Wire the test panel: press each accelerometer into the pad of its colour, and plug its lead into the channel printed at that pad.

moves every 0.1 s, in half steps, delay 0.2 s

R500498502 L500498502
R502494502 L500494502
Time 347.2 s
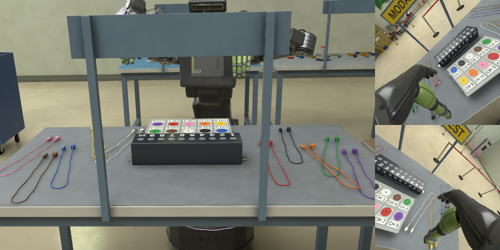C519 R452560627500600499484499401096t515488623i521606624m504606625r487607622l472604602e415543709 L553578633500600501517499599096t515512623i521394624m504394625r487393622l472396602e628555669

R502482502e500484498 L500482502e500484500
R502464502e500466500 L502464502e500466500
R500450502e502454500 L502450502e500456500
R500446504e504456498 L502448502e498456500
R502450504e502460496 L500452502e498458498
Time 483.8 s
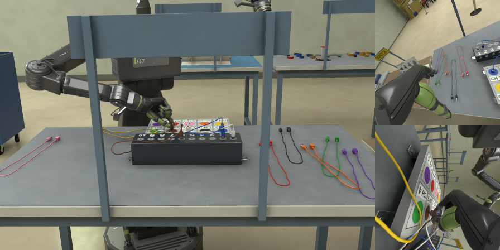C519 R485620600572563471545490589003t514534624i516558625m507545563r490543556l478542551e370568592 L581554631500600501463499593096t515512623i521394624m504394625r487393622l472396602e586543718

hold
R498504502
R498506500
R498510500
R498512502
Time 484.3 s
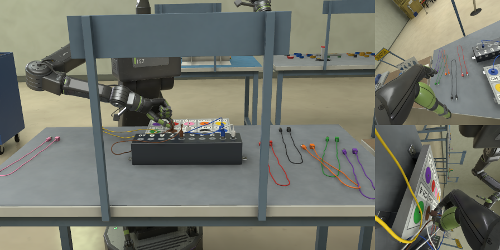C519 R485620600572563471545490589003t513534624i516559625m507545563r490543556l478542551e370568592 L581554631500600501463499593096t515512623i521394624m504394625r487393622l472396602e586543718

R498506502
hold
hold
hold
R500498502t505522492
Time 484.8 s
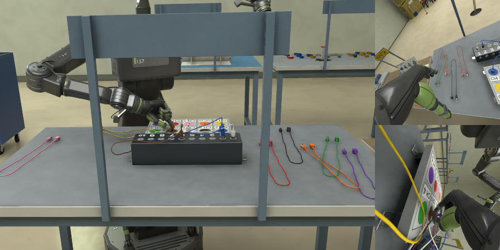C519 R485622600572563471545490589002t512534623i516559625m507545563r490543556l478542551e370570593 L581554631500600501463499593096t515512623i521394624m504394625r487393622l472396602e586543718

Rt504515495i503483493m500500502r500499502l500499501
R500496502t503503499i501497498m500497505r500498505l501499503
R500494502t502494501i499507500m499499509r500496507l501498507
R500490502496500504500t502493501i499508500r500498507l500499505
R500486504490500505500t502493501i499508501m500500505l500499503
R500482502487500507500i500503500m500500502r500501503l500500502
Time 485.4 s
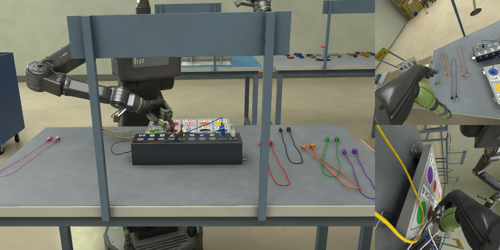C519 R485621600572563471545490589004t514532624i516560625m507543568r490541560l479540554e370569592 L581554631500600501463499593096t515512623i521394624m504394625r487393622l472396602e586543718

R498482500489500507500t500499500m500500502r500500502e517448481
R498486500494500504500l500500502e513460487
Re504488496
Rt500501500
Rl501500501
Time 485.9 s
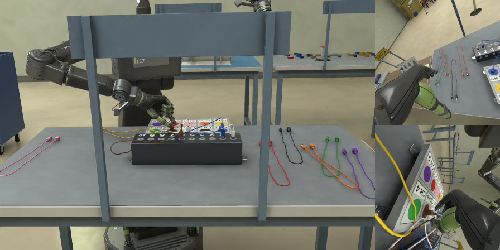C519 R486618600569564465545500589014t515526624i515567625m506544574r490540566l478539559e374558588 L581554631500600501463499593096t515512623i521394624m504394625r487393622l472396602e586543718

Rt500505500i500496500
Rt500505500
R498500502t500505500
R498502502t500505500i500496500
Rt500504500i500496500
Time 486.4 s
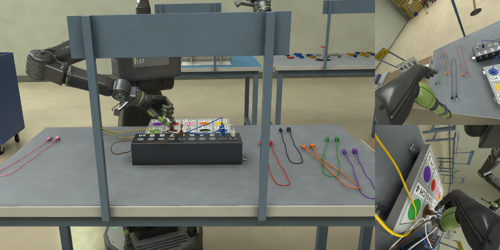C519 R485618600569564465545500589008t515531624i516564625m506544574r490540566l479539560e374558588 L581554631500600501463499593096t515512623i521394624m504394625r487393622l472396602e586543718

R498500502t500505500i500496500
R498500502t500505500i501496500
R498502502t500505500i501496500
R498504500t500505500i501496500
R496506500t500502499i500498500
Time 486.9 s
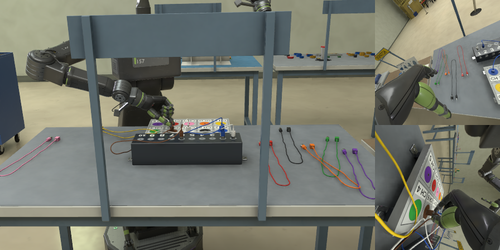C519 R485618600569564465545500589000t515536625i516559625m506544574r490540566l479539560e374558588 L581554631500600501463499593096t515512623i521394624m504394625r487393622l472396602e586543718

R496510500t501511496i501491497m500500499r500500499l500500499
R498514500t503520493i503482493m500500497r500500497l500500497
R496518498t504526490i504476490
R496522498m500500497r500500497l501500497
R496524498t505523490m500500497r500500497l501501498
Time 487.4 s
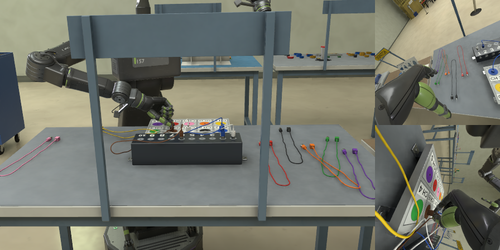C519 R485619600569563465545499589000t513539624i516556625m506544572r490540564l479539558e374560588 L581553632500600501463499593096t515512623i521394624m504394625r487393622l472396602e586543718

R494524498m500500497l501501498
R496524498500500504500m500500497r500500497l500500498
R496524498
Rm500500497r500501497l500500498
R496522498r500500498
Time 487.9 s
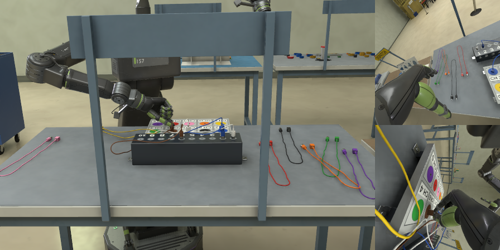C519 R485619600570562465545499589000t512541624i517556626m506544568r490540560l479540554e373561589 L581553632500600501463499593096t515512623i521394624m504394625r487393622l472396602e586543718

R496512498t504514494i502484493m500499500r500501500l501500500
R496502498t503499499i499498498m500500502r500499503l500499504
R496500498t502488500i498508499m500500508r500500506l500499503
R494498500t502487501i499510500
R479484508t502486500i499511500l500500502
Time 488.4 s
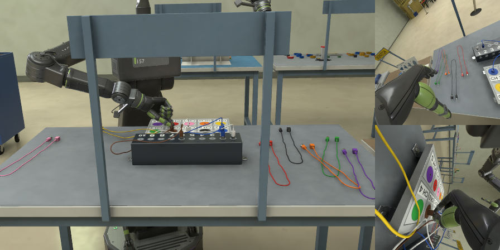C519 R485619600569563465545500589000t513539624i516557625m506544568r490540560l479539555e373560589 L581554631500600501463499593096t515512623i521394624m504394625r487393622l472396602e586544718

R465466517t501494500i499508500m500500502r500500502
R452442522t500499500i500502500
R446424528i500499500r500500502l500500502
R452408524498500498500
R463398515498500496500t500501500i500498500
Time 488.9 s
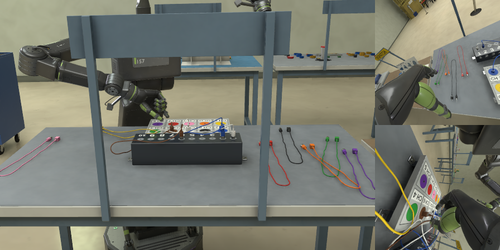C519 R477611603569564465545500589015t515526624i515569625m506544574r490540565l478539558e366555592 L581554631500600501463499593096t515512623i521394624m504394625r487393622l472396602e586543718

R460400501498500496500
R451408486496500496500
R434430467496500494500
R417452452498500494500
R410470443498500494500
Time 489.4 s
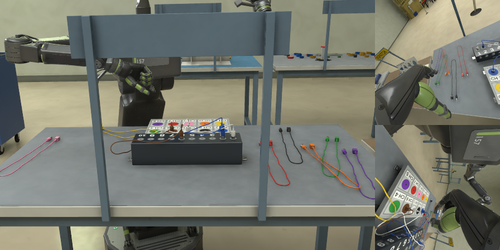C519 R465585604571560463546501589013t515527624i515567625m506543574r490540566l478539559e350547605 L581554631499600501463499593096t515512623i521394624m504394625r487393622l472396602e586543718

R408480437498500494500
R409482435498500496500
R411484435498502496500
R409484433498502496500
R409484433498500496500
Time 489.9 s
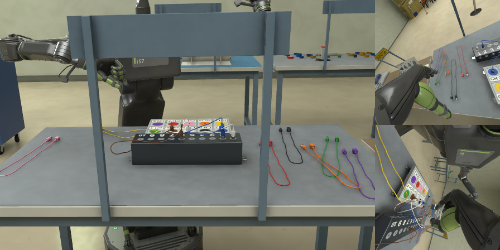C519 R441578588574556462546500589013t515527624i515566625m506543574r490540566l478539559e336548624 L581553631500600501463499593096t515512623i521394624m504394625r487393622l472396602e586543718

R409484433498500496500
R409484433496502496500
R416486438
R424488444498502498500
R443492458
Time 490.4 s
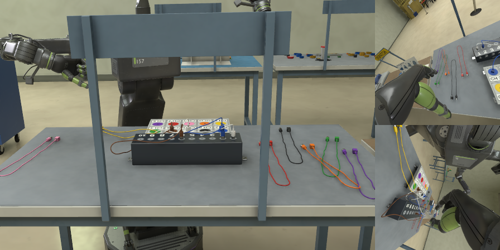C519 R419573572576552461546500589013t515527624i515566625m506543574r490540566l478539559e333548630 L581553631500600501463499593096t515512623i521394624m504394625r487393622l472396602e586543718

R462496473
R481498487500500500500
hold
hold
hold
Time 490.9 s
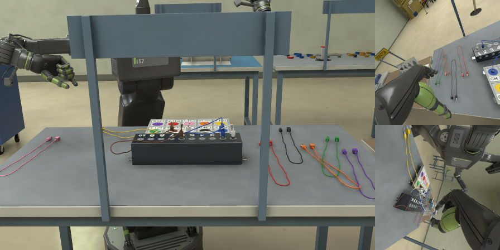C519 R405571562577550460547499589013t515527624i515566625m506543574r490540566l478539559e334548627 L581553631500600501463499593096t515512623i521394624m504394625r487393622l472396602e586543718

hold
hold
R502498500
hold
R502498502
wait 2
B500501500
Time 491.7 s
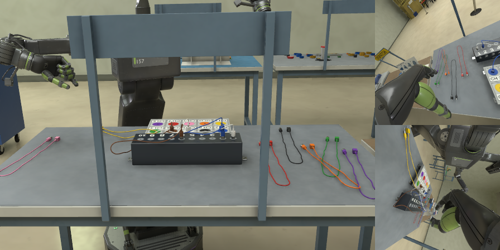C519 R406571562577550460547500588013t515527624i515566625m506543574r490540566l478539559e335548627 L581553631500600501463499593096t515512623i521394624m504394625r487393622l472396602e586543718

B502506496
B505514488
B508525479
B512535472
B515544465
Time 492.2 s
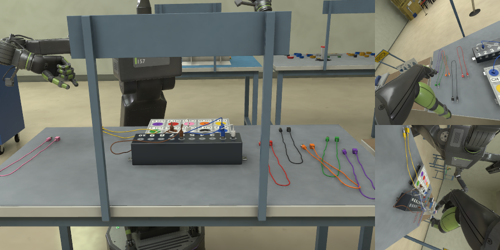C519 R405571563576550459548499588013t515527624i515566625m506543574r490540566l478539559e337548629 L581553629500600501464499593096t515512623i521394624m504394625r487393622l472396602e589543716

B518551459
B520555455
B522559452
B523561450
B523561450
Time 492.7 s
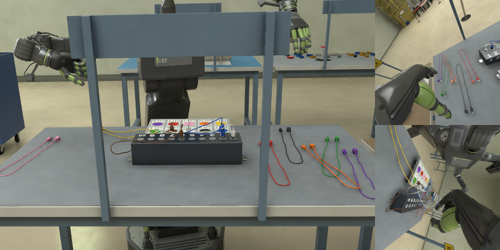C519 R416571572570550449559500580013t515527624i515566625m506543574r490540566l478539559e355548646 L599553614500600501477499597096t515512623i521394624m504394625r487393622l472396602e617544698

B522559452
B520556455
B518550459
B515543465
B512535471
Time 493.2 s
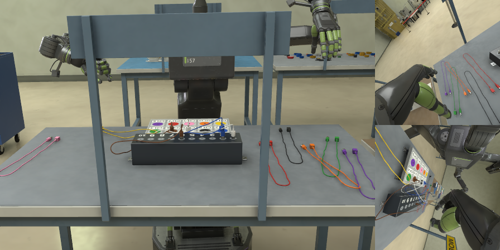C519 R431571580558550436574500567013t515527624i515566625m506543574r490540566l478539559e383548665 L619554585500600501497499600096t515512623i521394624m504394625r487393622l472396602e651543667

B509526479
B506516487
hold
hold
hold
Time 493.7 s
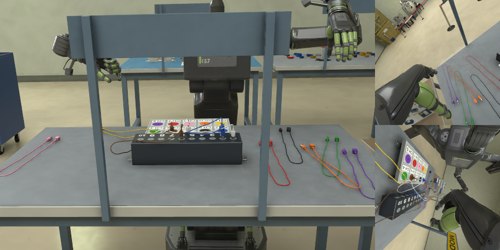C519 R438571583552550431580500560013t515527624i515566625m506543574r490540566l478539559e399548672 L626554572500600501505499600096t515512623i521394624m504394625r487393622l472396602e666543648

hold
hold
hold
hold
hold
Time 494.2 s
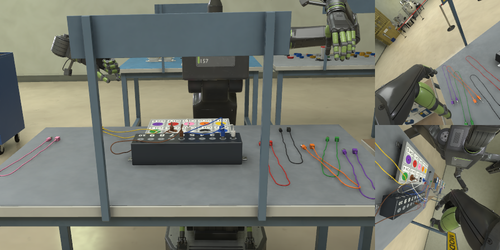C519 R437571583553550431580499561013t515527624i515566625m506543574r490540566l478539559e399548672 L624553572500600501505499600096t515512623i521394624m504394625r487393622l472396602e666543648

hold
hold
Lm500502500
Li498500500m500519499r500511501l500502501
Li496500500m500544485r500542494l502524507
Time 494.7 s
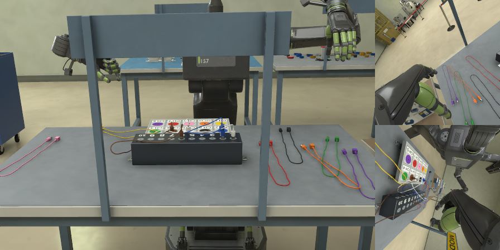C519 R437571583553550431580500561013t515527624i515566625m506543574r490540566l478539559e400548672 L625553572500600501505499600096t515512623i521394624m504394625r487393622l472396602e666543648

Li495500500m502555462r502564467l506554496
Lm502542456r503552448l507562468
Li498500500m502518468r502524456l504538454
Ll502512463
Lm500501494r500500495l500500484
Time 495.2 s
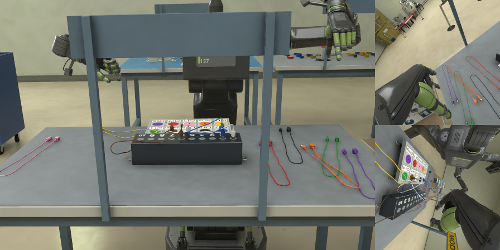C519 R437571583553550431580500561013t515527624i515566625m506543574r490540566l478539559e400548672 L625553572500600501505499600072t515512623i516396624m506455585r490460581l478459587e666543648

Lt500499500i500501500m500500496r500499495l501500494
L499508508502506502500t500488501i500511501
L495524516506516506500t500486501i500512501m500500498
L490544527511528509500t500485501i500515501r500500499
L485562537515538511500t500487500i500514500
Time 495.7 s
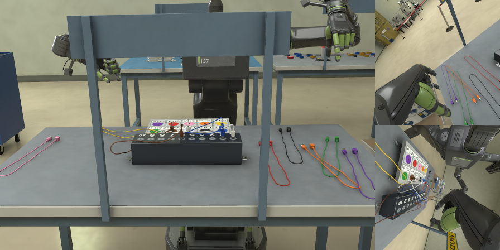C519 R437571583553550431580499561013t515527624i515566625m506543574r490540566l478539559e400548672 L624555573499600502508498600061t515506624i516402625m506456575r490460567l479461560e666544649

L483572541517544515500t500487500i500513500
L483576543517548517500t500487500i500512500
L483578543519550517500t500488500i500512500
L481578543519550517500t500490500i500512500
L479578543519550515500t500491500i500510500
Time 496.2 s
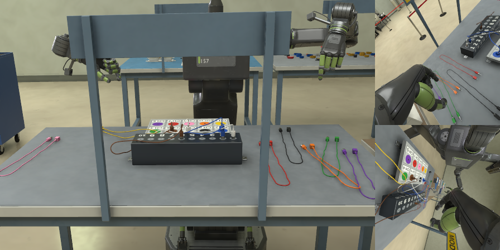C519 R437571583553550431580500561013t515527624i515566625m506543574r490540566l478539559e399548672 L620571582491598517542488590033t515487624i516420625m506456574r490460566l479461559e668546659

L479578543517548515500t500492500i499504500
L479578545519548517500t500497500i499504500
L479578545519550517500t500497500
L479578545517550515500t501488496i502514496m500500499r500500498l500499499
L479578545517550515500t500499500i500502500m500500501r500500499l500499500
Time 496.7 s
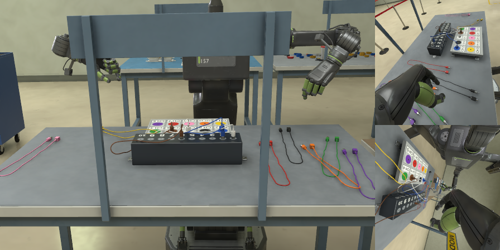C519 R437571583553550431580500561013t515527624i515566625m506543574r490540566l478539559e399548672 L614594596489590541582485555014t515474625i515433626m506456574r490460566l479461559e668548658

L476576546519550515500t500501500i500498500m500500501r500501500
L474574548519550515500t499505502i499493502m500500501r500500501l500500501
L474568548517546515500e484528447
L476562546515542513500e482526448
L483552535511530511500
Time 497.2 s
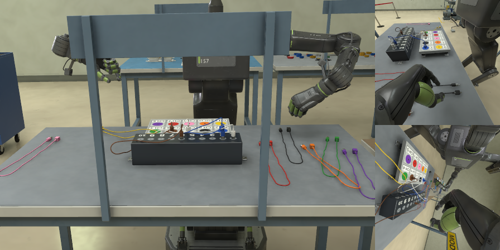C519 R437571583553550431580500561013t515527624i515566625m506543574r490540566l478539559e400548672 L607615609500581559599494509011t515472624i515435625m506456575r490460566l479461559e665554645

L490542521506516504500
L497526510
L500510504
hold
hold
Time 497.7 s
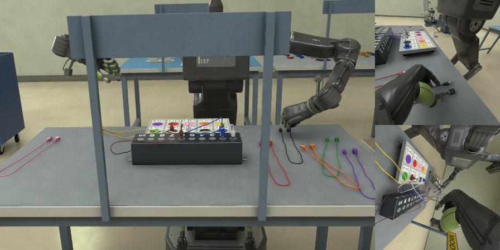C519 R437571583553550431580499561013t515527624i515566625m506543574r490540566l478539559e400548672 L604626616507576564600500490011t515472625i515435626m506456575r490460566l478461560e661560636

L502498500500500502500
hold
L501504510
L504512524
L507520539
L507524547
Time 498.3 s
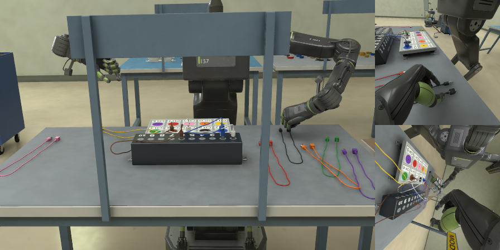C519 R437571583553550431580499561013t515527624i515566625m506543574r490540566l478539559e400548672 L604627616506576564600500490011t515472625i515435626m506456575r490460566l478461560e662560637

L507528543
L506528529
L503524514
L502518506
L500512502
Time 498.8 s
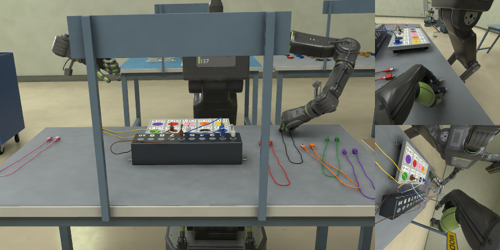C519 R437571583553550431580500561013t515527624i515566625m506543574r490540566l478539559e400548672 L606633626506576564600500490011t515472625i515435626m506456575r490460566l478461560e663560642

hold
hold
L502504504t498497500i499501500
L502500504t498493500i500504500
L502498504i500505500
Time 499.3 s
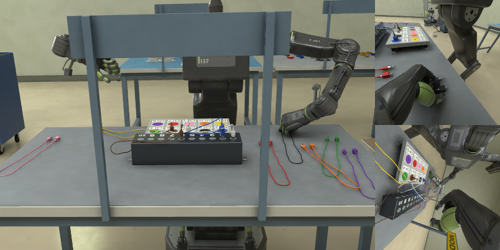C519 R437571583553550431580499561013t515527624i515566625m506543574r490540566l478539559e400548672 L606636627506576564600500490011t517473625i516435625m506456575r490460566l478461560e663561641

L502498504t499492499i501506500
L500498502t499492499i500505500
Lt499497499i500501500
Lt500489497i501510497m500500498r500500499l500500499
Lt501482493i503517493m500500497r500500497l501500497
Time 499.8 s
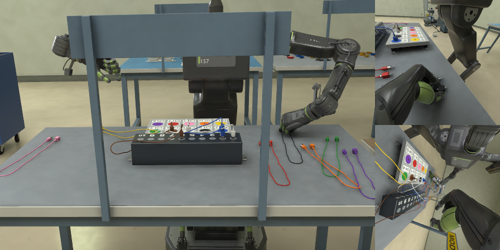C519 R437571583553550431580499561013t515527624i515566625m506543574r490540566l478539559e400548672 L606636627506577564600500490004t516467625i516440626m506456575r490460566l478461560e663561642

Lt501488496i502512496m500500497
Li502511496m500500497r500500497
Lm500500497r500500497l501500498
L502498500m500500497l501500498
Lm500500497r500500497l500500498
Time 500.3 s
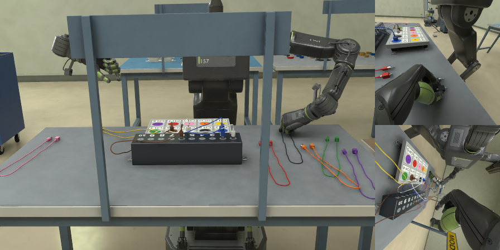C519 R437571583553550431580499561013t515527624i515566625m506543574r490540566l478539559e399548672 L606636627506576564600500490002t515466624i516441626m506456571r490460563l479461557e663561641

L502500500m500500497r500500497l500500498
hold
Lm500500497r500499497l500499498
hold
L500484502498500500500
L498460502m500499497r500499499l500499498
